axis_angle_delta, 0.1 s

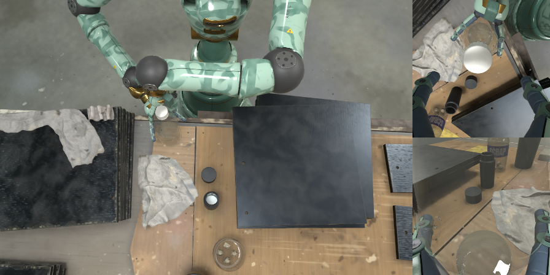R 329 -120 105, 75 61 -27, 63 -77 3, 83, tips 0 -51 96, 0 54 95. L 322 -118 243, 0 0 -100, -82 58 0, 75, tips 0 43 96, 0 -43 97. Camera 625 4 978, -30 -2 -95, -5 100 0

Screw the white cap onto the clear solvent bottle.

right position: -0.8 -0.5 0.4; thumb: 0.0 0.1 0.1; index: 0.0 -0.3 0.2
left position: 1.4 3.2 2.8; rotation: 0.68 0.52 0.51 0.1; gripper: 7.5; thumb: 0.0 0.0 0.0; index: 0.0 0.0 0.0
